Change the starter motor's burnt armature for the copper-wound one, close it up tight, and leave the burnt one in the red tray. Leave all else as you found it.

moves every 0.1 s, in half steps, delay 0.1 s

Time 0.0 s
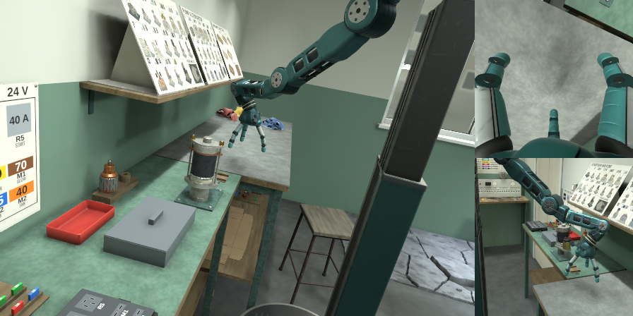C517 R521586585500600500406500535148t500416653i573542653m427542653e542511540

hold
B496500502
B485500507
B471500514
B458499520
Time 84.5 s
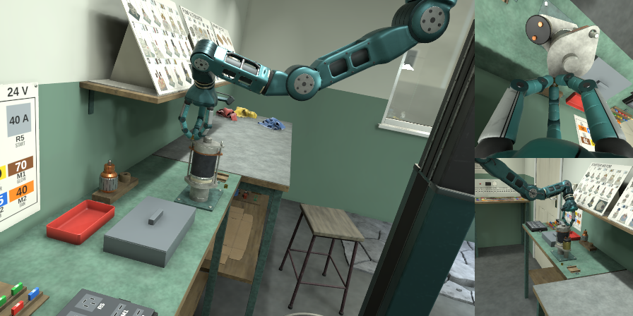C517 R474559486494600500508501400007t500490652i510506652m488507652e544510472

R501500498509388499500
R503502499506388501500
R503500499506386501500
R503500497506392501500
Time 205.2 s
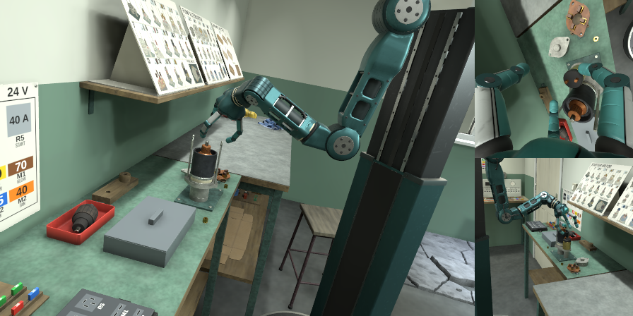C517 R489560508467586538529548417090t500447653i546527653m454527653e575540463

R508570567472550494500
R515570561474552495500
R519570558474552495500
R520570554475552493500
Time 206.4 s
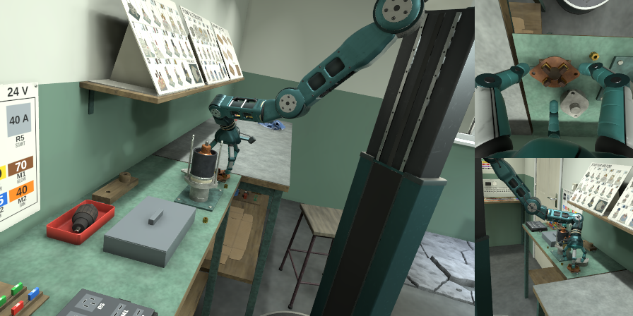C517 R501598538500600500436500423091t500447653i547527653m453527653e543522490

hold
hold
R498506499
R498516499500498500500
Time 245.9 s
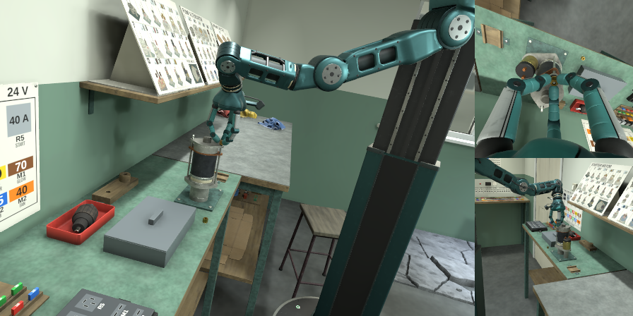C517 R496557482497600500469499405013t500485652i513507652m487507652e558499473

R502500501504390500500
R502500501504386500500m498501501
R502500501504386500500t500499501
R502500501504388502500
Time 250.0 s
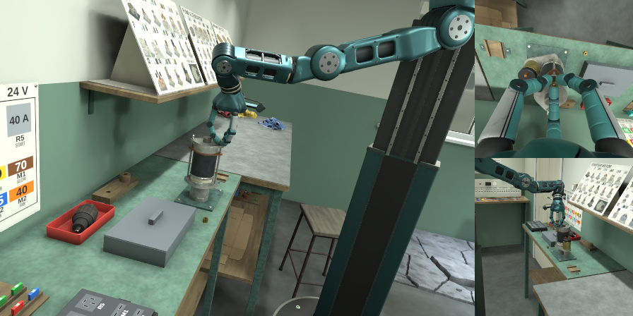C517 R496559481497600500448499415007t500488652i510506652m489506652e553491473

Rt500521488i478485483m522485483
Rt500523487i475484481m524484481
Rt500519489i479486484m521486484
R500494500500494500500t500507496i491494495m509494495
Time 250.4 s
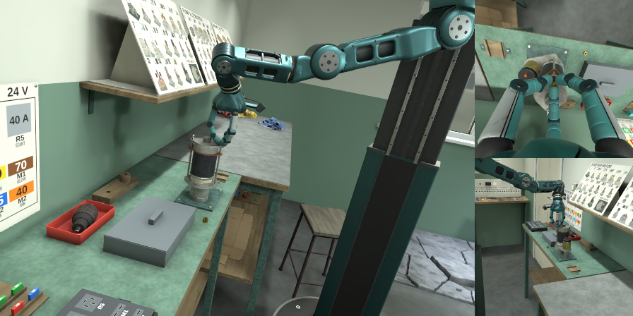C517 R496559481497600500448499415007t500489652i510506652m490506652e553491473

R500494500500490500500t500499500i501500500m499500500
R500494500500490500500t500499500i501501500m499501500
R500492500499490502500t500499500i501501500m498501500
R500494500502476501500t500498499i501501499
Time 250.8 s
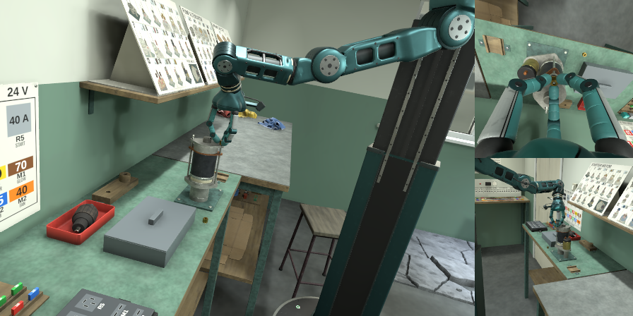C517 R495558481497600500453499412011t500486653i513507653m488507652e554493473

R500498500503456499500t500495499i504502499m496503500
R501500498503426499500t500494499i506503499m495503500
R501502498503402499500t500495500i504502500
R503502499503392499500
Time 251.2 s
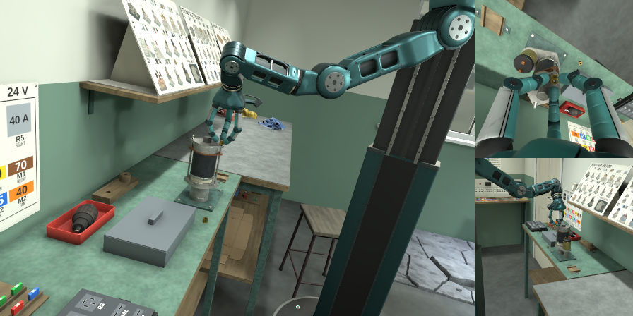C517 R495557481497600500503500400022t500480652i517510652m484509652e563506472

R504500502504388500500
R504500502504386502500
R502502501504388502500
R499504502504388500500
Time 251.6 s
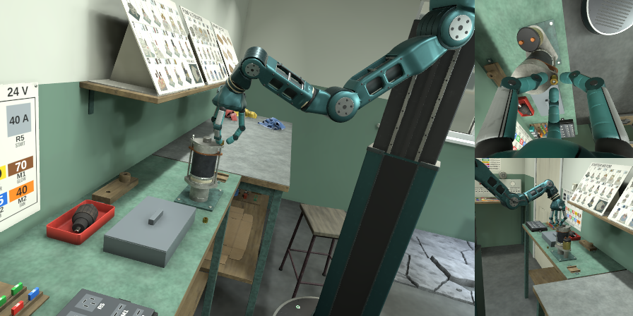C517 R496557481497600500569502428024t500479652i518510652m483510652e571517475

R499508502504394500500
R499506502502430501500
R502502501500472500500
hold
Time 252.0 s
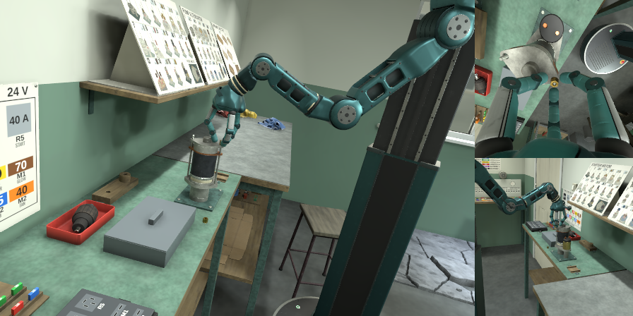C517 R495558482497600501598504482024t500479652i518510652m483510652e577522480

hold
hold
hold
R500502500
R502504501
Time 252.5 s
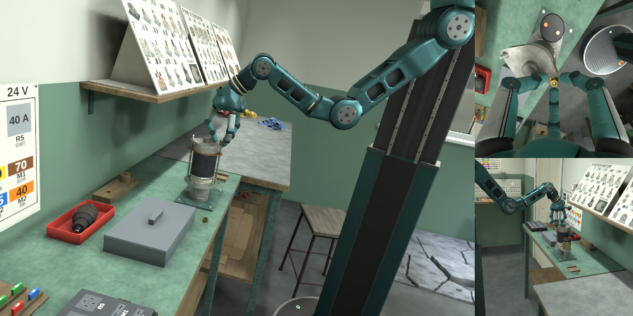C517 R495558481497600501598503481024t500479652i518510652m483510652e577522480

hold
hold
hold
Rt500504500i497498500m504498500
hold
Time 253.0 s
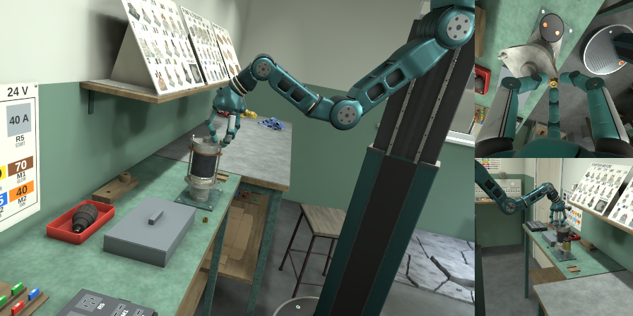C517 R496558481497600501598503481024t500480652i518510652m483510652e577522480

Rt500504500i497498500m504498500
Rt500504500i496498500m504498500
Rt500504500m504498500
Rt500504500i496498500m504498500
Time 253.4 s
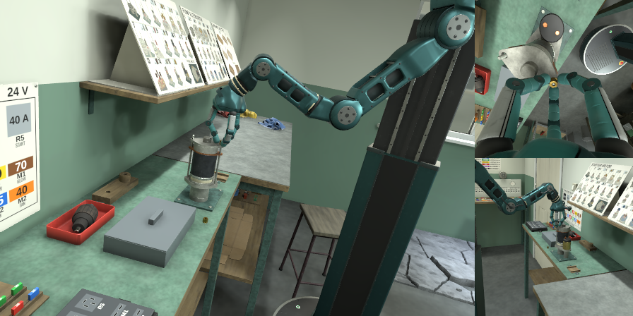C517 R496558481497600501598503481013t500485652i513508652m487507653e577522480

Rt500499500i496498500m500500499
R500500500t500501500i499500500m502499499
Rt500509495i490494494m512493493
Rt500517491i482490487m520488487
R500500500500512500500t500517491i481489487m521488487
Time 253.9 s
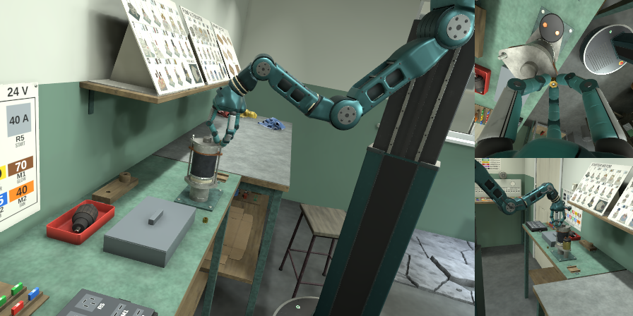C517 R496558481497600501598503481010t500486652i511507652m488507652e577522480

R500498500497540501500
R500498500497572501500
R500498500497596501500t500516491i481489487m521488486
R500498500498608499500t500518489i478487484m523486483
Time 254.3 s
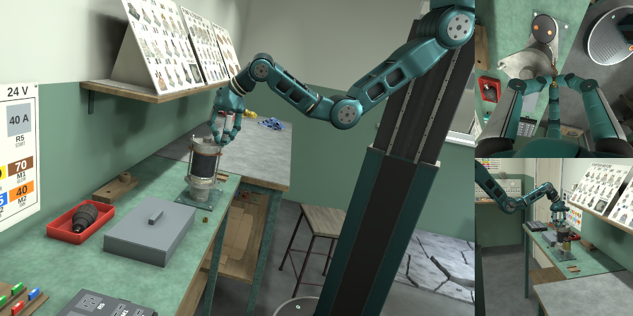C517 R496559481497600500585503447007t500488652i510506651m490506652e575520476

R500498500497612501500t500520488i476486482m526485481
R500498500497612501500t500521487i475485481m527484479
R500498500497612501500
R500498500497608501500
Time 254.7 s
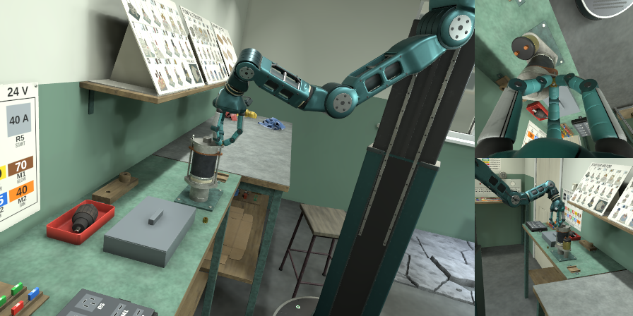C517 R496559481497600500528501404007t500488651i510506651m490506652e567512473

R498498499497598501500
R498498499496588500500
R500496500498558499500
R500496500498524499500
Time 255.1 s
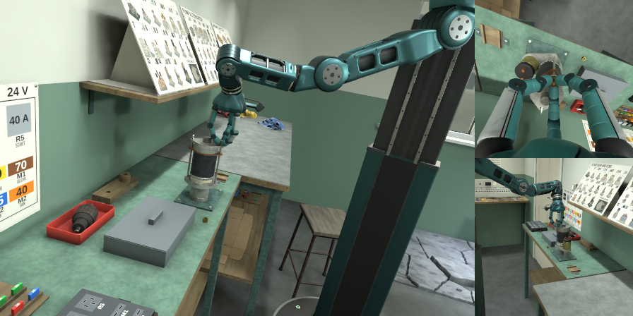C517 R496559481496600501457499410007t500488651i510506651m490506652e556495473

Rt500517491i480488486m522487485
Rt500514492i482490488m519488487
hold
Rt500515492m519488487
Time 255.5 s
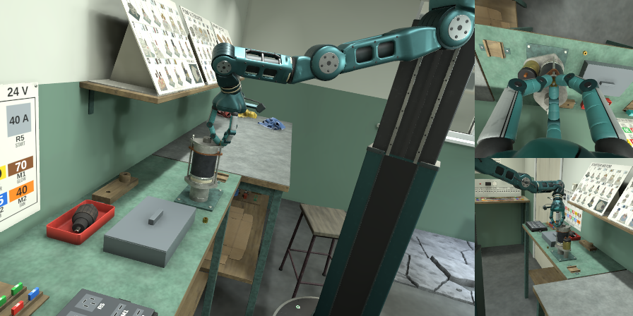C517 R496559481497600500447498415007t500488651i510506651m490506652e553491473

hold
R500494500
hold
Rt500516491i481489487m521487486
Rt500518490i478487485m523486483
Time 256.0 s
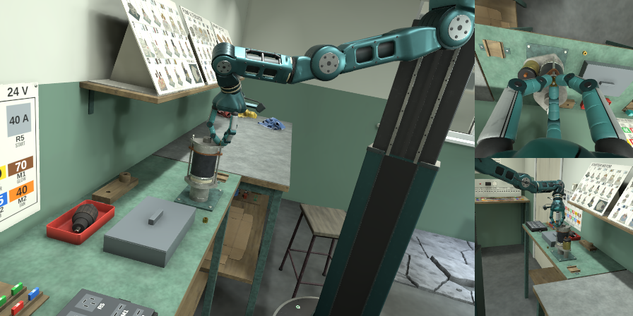C517 R496559481497600500448498415007t500488652i510506651m490506652e553491473

Rt500520488i476486482m526484480
R500496500500498500500t500513493i485491490m516490489
R500494500502492501500t500502499i497498499m503498499
R500494500502490501500t500499500i501500500m499500500
R500494500500492500500t500498500i501501500m499501500
R500494500500486500500t500498499i501501499m498501499
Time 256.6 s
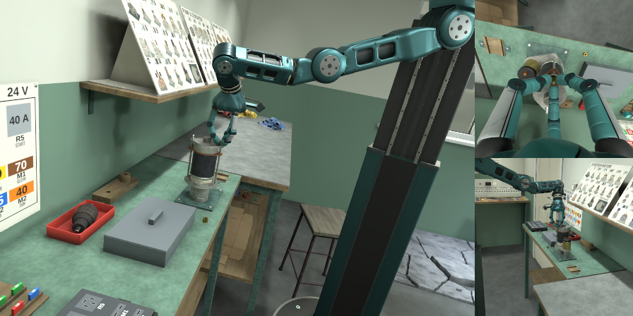C517 R495558481497600501451499413010t500486652i512507652m489506653e554493473

R502496501500468500500t500498499i501501499m498501499
R503498499500444500500t500495500i504502499m495503500
R501500498503416499500t500496501i504503501m495503501
R501500498504396500500t500497501
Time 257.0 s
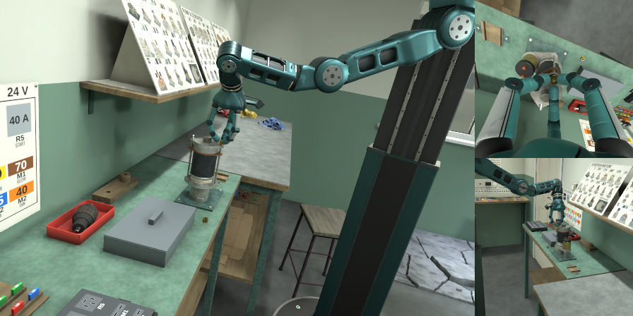C517 R495557481496600500474499404015t500483651i514508651m487508652e558500473

R502500501504388500500
R504500502504388500500
R502500501504388500500t500499500
R502502501504388500500
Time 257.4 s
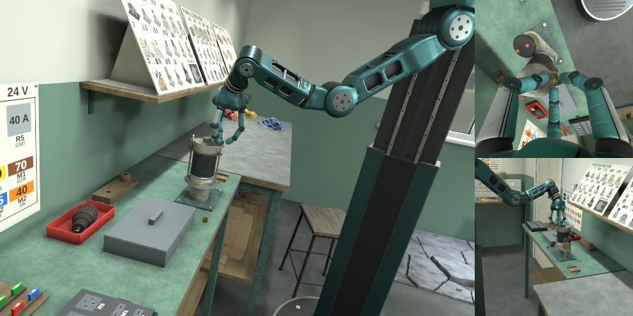C517 R496557481497600500559502419022t500480652i517510653m483510653e572517475

R499506502504388500500
R499508502502406501500
R499504502499448502500
hold
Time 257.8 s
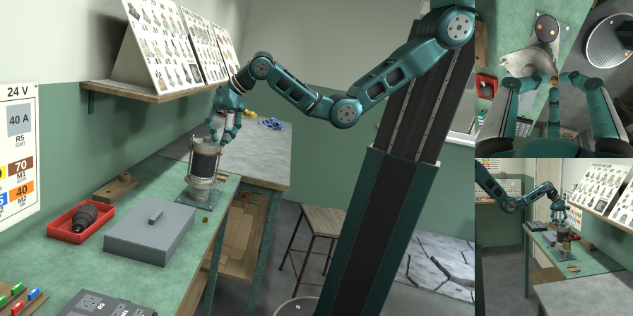C517 R495558481497600501597503474023t500480652i517510653m483510653e577522479

R500500500500498500500
hold
hold
hold
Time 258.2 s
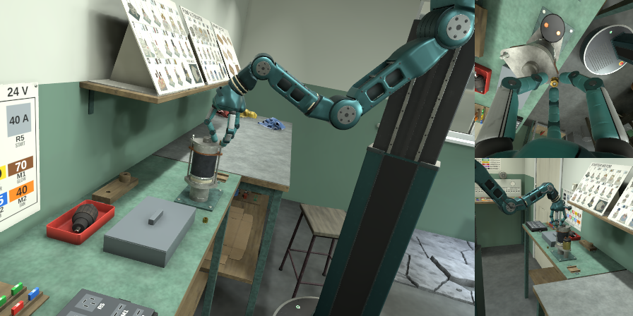C517 R495558481497600501598503482023t500480652i517510653m483510653e577522480

hold
R502502501
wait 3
Rt500504500i496498500m504498500
Rm505497500
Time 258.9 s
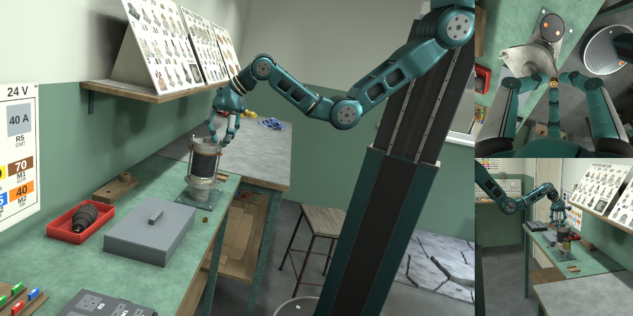C517 R496558481497600501598503482023t500480652i517510653m483510653e577522480

Rt500504500i495497500
Rt500504500i495497500m505497500
Rt500504501i495497500m505497500
Rt500504500i499499499m501500499
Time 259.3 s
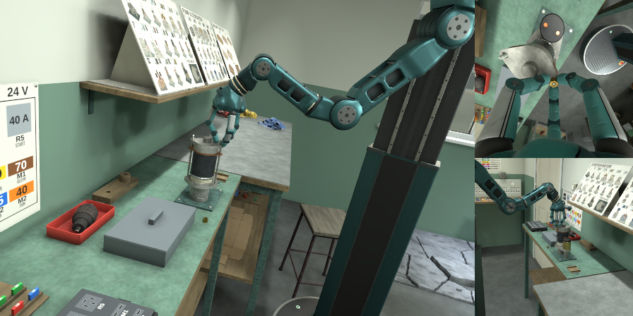C517 R496558481497600501598503482013t500484652i513507653m487507653e577522480

R500502500t500502499i496497498m505497498
R500502500t500511494i484491490m516491490
Rt500518489i475485482m526485482
Rt500522486i471483477m530483477
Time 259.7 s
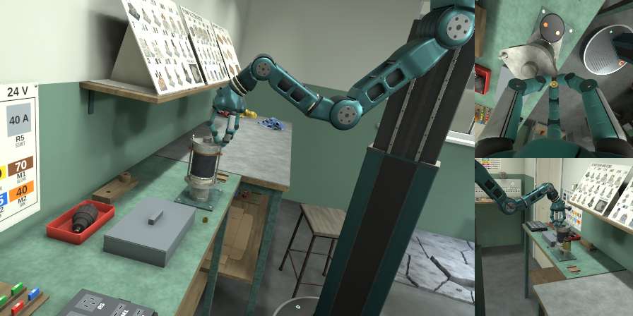C517 R496558481497600501598503482009t500487652i511506653m489507653e577522480

R500500500500512500500i472484478
R500498500498538499500
R500498500497568501500m528484478
R500498500497592501500
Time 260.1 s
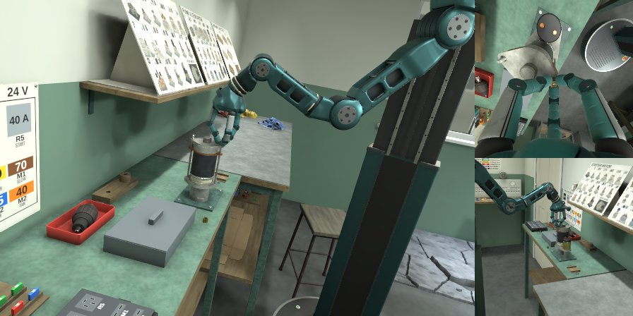C517 R496559481497600500595503470007t500488651i510506652m490506652e577522479

R500498500497606501500
R500498500497612501500
R500498500497614501500
R500498500497612501500
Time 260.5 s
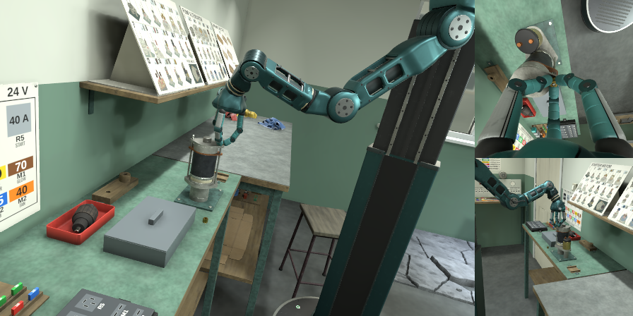C517 R496559481497600500550501413007t500488651i510506652m490506652e570516474

R500498500498608499500
R498498499498598499500
R498498499497590501500
R500498500497562501500
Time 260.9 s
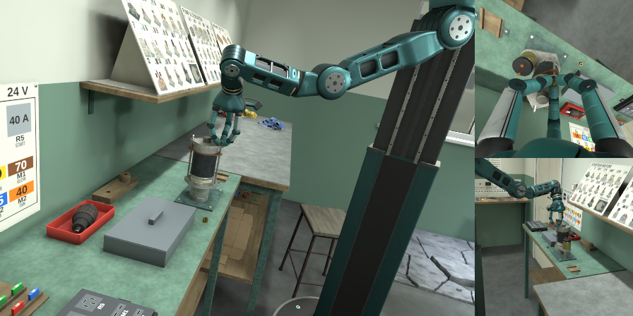C517 R496559481497600501473500404007t500488651i510506652m490506652e558500472

R500498500498526499500
R500498500498506499500
hold
hold
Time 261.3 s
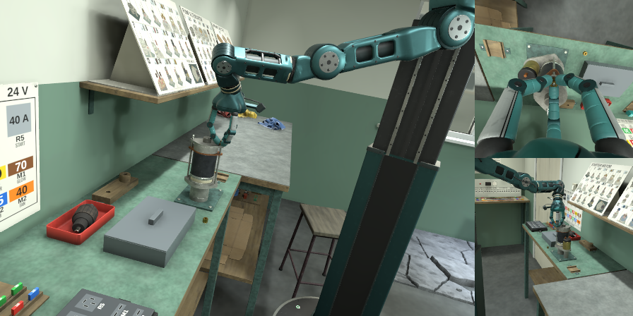C517 R496559481497600500447499415007t500488651i510506652m490506652e553491473

hold
R500496500
hold
hold
R500496500502494501500t500513493i481489488m520489487
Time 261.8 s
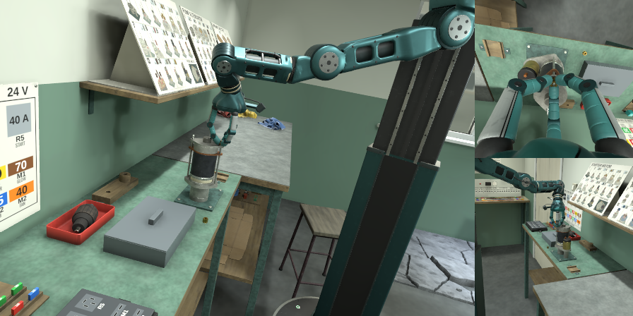C517 R496559481497600500448498415007t500488651i510506652m490506652e553491473

R500496500502490501500t500503499i495497498m505497498
R500494500500490500500t500499500i501500500m499500500
R500492500500490500500t500499500m499501500
R500492500500474500500t500499499i501501499m499501499
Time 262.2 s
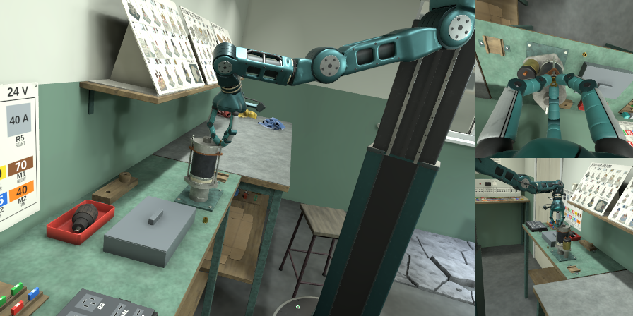C517 R496558481497600500452499412010t500487652i511506653m489507653e554493473

R500496500502452501500t500498499i501501499m498501499
R500500500502424501500t500494500i505503500m494503500
R501500498503402499500i506503500
R503500499504390500500
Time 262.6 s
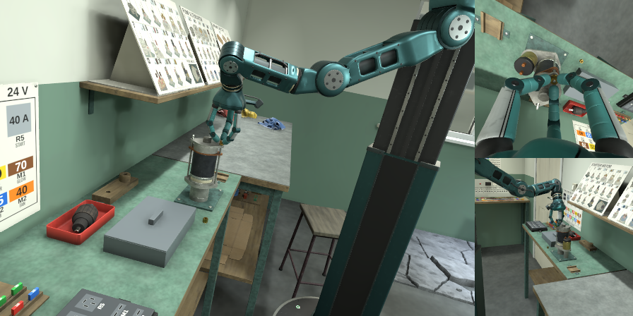C517 R495557481497600500494499400018t500482651i515509652m485508652e563507473

R502500501504386500500t500499501i502501500m498501500
R504502502504388500500
R502502501504388500500
R502506501504388500500
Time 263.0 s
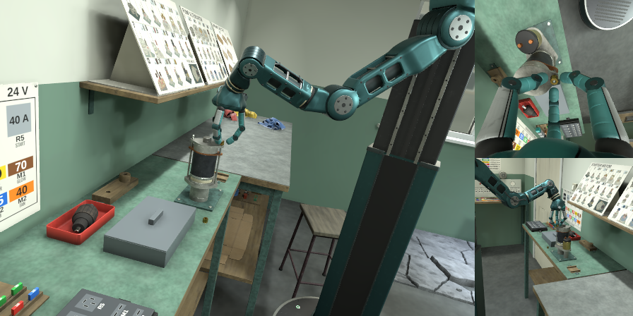C517 R496557481497600500562502422024t500480652i518510652m483510653e571517475

R499508502502396501500
R499506502502434501500
hold
hold
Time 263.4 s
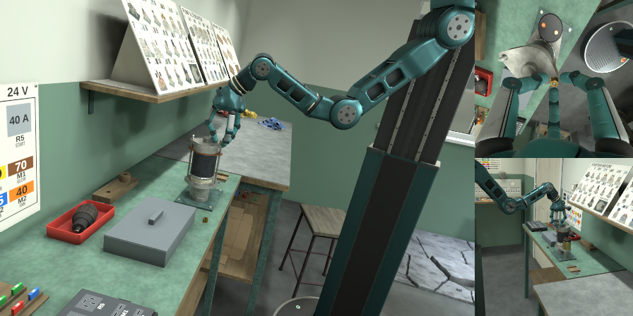C517 R495558481497600501598503480024t500480653i518510652m482510653e577522480

R500500500498500499500
hold
hold
hold
